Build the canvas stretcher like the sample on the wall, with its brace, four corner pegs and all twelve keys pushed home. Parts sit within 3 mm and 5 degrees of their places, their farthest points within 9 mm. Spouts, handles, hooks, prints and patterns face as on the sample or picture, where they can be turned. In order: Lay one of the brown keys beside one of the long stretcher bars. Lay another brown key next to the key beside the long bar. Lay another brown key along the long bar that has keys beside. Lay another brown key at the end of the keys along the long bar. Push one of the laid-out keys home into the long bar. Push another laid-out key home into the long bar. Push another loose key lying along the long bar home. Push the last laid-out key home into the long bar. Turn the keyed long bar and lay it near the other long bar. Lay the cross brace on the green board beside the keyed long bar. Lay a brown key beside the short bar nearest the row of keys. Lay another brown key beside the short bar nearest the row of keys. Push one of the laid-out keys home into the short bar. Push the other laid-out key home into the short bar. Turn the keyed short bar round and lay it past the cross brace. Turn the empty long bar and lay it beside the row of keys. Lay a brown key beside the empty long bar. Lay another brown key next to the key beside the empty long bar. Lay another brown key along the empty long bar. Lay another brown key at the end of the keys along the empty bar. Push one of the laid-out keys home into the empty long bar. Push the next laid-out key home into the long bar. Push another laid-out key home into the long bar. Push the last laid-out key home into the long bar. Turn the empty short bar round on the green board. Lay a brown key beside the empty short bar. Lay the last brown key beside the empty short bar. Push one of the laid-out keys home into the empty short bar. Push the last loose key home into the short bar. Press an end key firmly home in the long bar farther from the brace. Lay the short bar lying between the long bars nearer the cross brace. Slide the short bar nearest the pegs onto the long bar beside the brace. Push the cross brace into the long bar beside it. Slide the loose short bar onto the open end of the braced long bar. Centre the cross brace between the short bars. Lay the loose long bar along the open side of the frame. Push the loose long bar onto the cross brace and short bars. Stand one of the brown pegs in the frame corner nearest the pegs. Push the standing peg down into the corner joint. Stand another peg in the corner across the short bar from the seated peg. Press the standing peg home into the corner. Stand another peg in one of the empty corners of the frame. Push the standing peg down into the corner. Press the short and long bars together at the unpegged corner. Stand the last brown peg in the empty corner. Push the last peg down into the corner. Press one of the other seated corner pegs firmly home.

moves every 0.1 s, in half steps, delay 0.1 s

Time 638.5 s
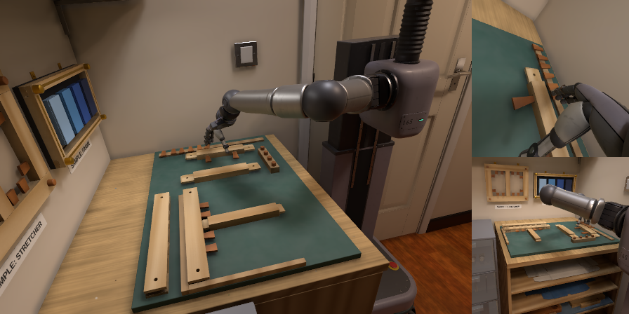C527 R475595455499600500438499578081t512482599i517592602m503594603r490594600e545540386

R464498508504594502500t500499500i500501500m500499500
R474506507504568502500t500503501i500499500m500498500
R480518505t500501500i500499500m500500499
R487518504501516501500t500502501i500500499m500501500
Ri500502499
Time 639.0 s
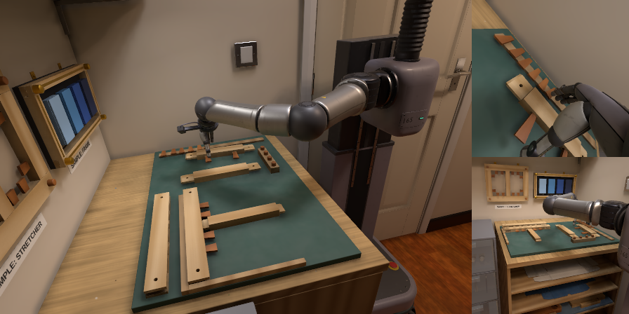C527 R467597456500600503483497598081t512486601i517591603m503592603r490594600e538552391

hold
R501500499
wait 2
R503508500
R506518500
R506526500
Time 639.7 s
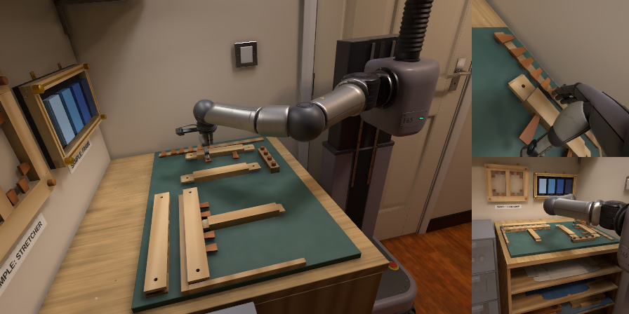C527 R467598456499600503484497599081t512486601i518593602m503594603r490594600e537553392

R503526500t500502502i500497502m500495502r500496502
R503520500t500511503i500490504m500488502r500488502
R501512501t500512503i500489503m500488501
Rt500511502i500490502m500488501r500489501
R501502501t500497499i500498501m500500501r500495500
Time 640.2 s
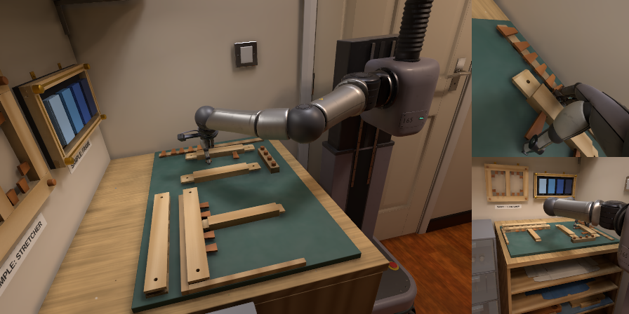C527 R467603456499600503484497599076t512495604i517584605m503583605r490583602e537554392

R501500504t500504501i500496502m500500501
R500498508t501516502i500489501m500497500r500497500
R501496513t501531502i500479499m500488498r500495500
R501496513i500481499m500489499
Rt501523499i500483498m500491499r500495500
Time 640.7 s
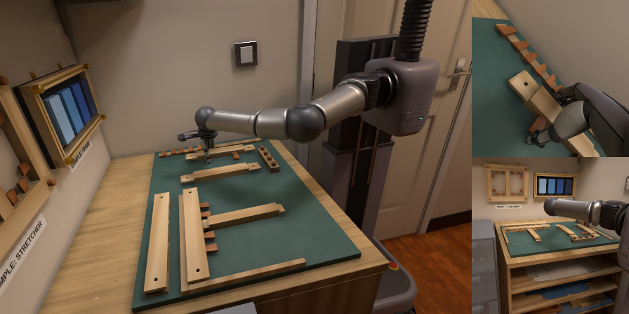C527 R467603457499600503484497599059t513504606i518575606m503576605r490577602e536554393

Rt501524498r500495500
Rt500524498
Rm500494500
Rr500496500
hold
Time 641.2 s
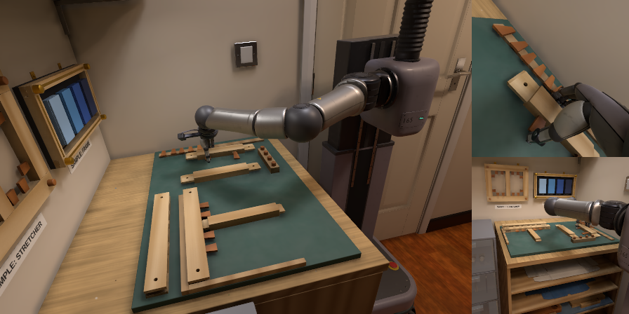C527 R467603458499600503484497599058t513503606i518573606m503575605r490575602e536554393

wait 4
Rt500525499
hold
hold
Rt500519500i499489500m500496500r500497500
R501498499t500506500i500496500m500499500r500499500
R503498497t500499500i500501500m500501500r500501500
Rt500498500i500502500m500502500r500502500
R503498497t500498500i500503500m500504500r500504500
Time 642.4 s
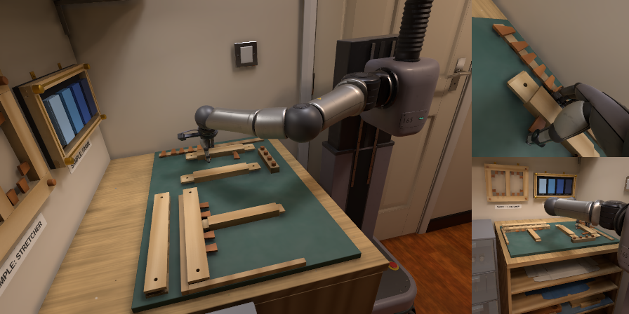C527 R467603458499600503484497599061t513501606i518574606m503575605r490575602e536554393

Rt500497500i500504500m500504500r500505500
Ri500504500m500504500
Rt500497500i500506500m500506500r500506500
Ri500505500
Rt500498500i500504500
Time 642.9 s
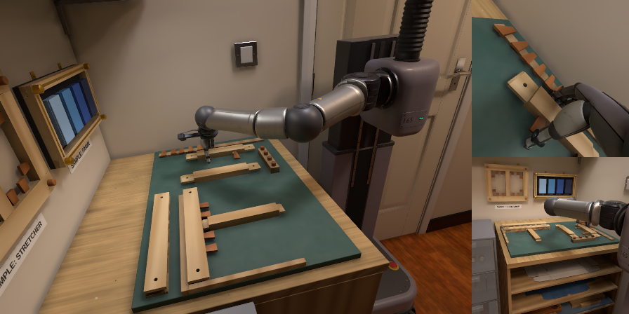C527 R467603458499600503484497599073t512497605i518582606m503582606r489583602e536554393

hold
R503490500t500498500
R503474500
R503460500
R503454500
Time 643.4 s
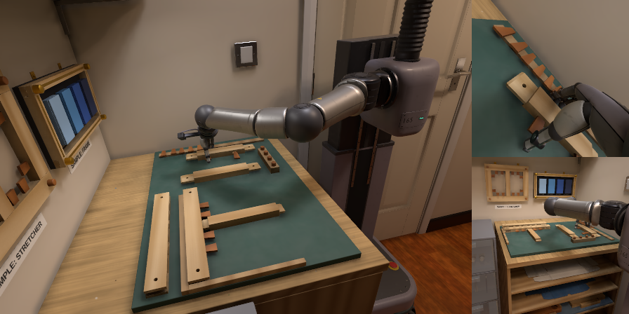C527 R467602458499600503484497599077t512494605i518585606m503584605r489585602e536554393

R503462500
R501476499
hold
hold
hold
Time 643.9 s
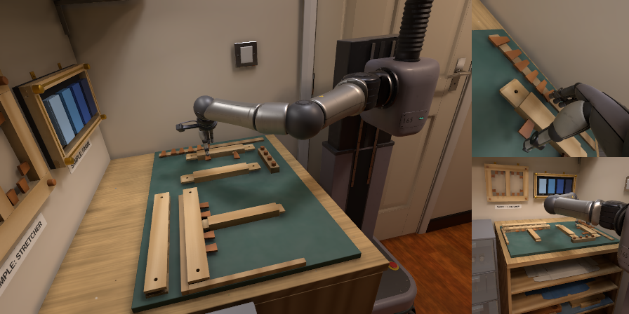C527 R467596458499600503484497599077t512494605i518585606m503584605r489585602e536552392

R501498501
Rt500499500i499501500m500495500r500499500
Rt500498499i497502499m500476494r500485499
Rt500496499i496504499m501458476r501460487
Rt500496499i496504498m502461464r502453466
Rm500479468r502468456
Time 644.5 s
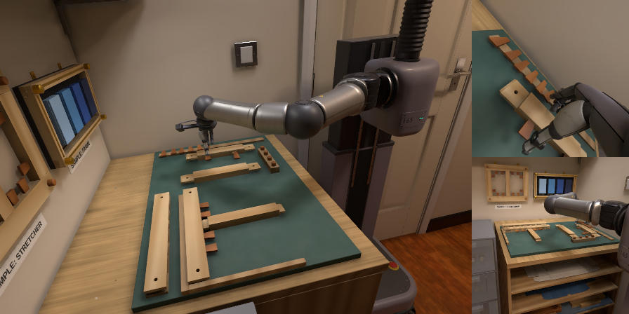C527 R467596458499600503484497599061t512491604i515586605m504544583r490545588e536552393

Ri498503499m500494482
Rm501498492
Rm501499495r500500496
R504498499500498500500t501504501i500492501
R511498498500486500500t501509500i500488497
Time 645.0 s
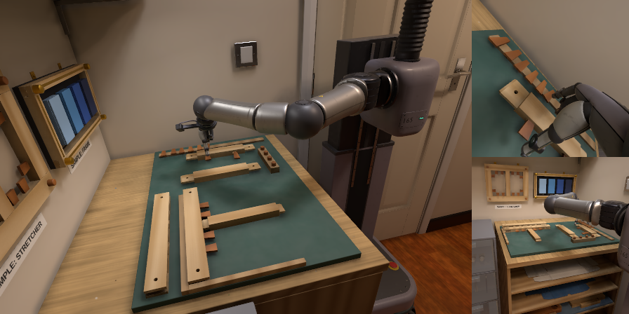C527 R467596458499600503484497599059t512490603i513587604m505537563r492534556e536552392

R521498497500468500500t500512495i500487492
R534498493500444500500t500514489i500488487e537466466
R546496491499424499500t499512487i500490490e544448463
R554496491499410499500t501511491i501490495
R558494493501406499500t501510496i501490499
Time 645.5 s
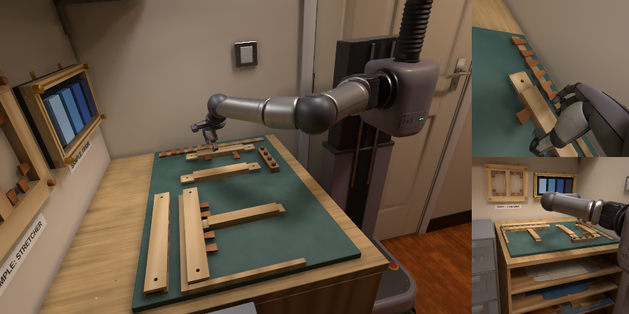C527 R473596456499600501447499585028t513510592i513566592m506537562r492534556e543544387

R561498496501404499500t501510499i501495500
R561498496501404499500t500504500i500495500e510446508
R558496496501402499500i500497500
R553496493501400501500
R547496492501400501500t500501500
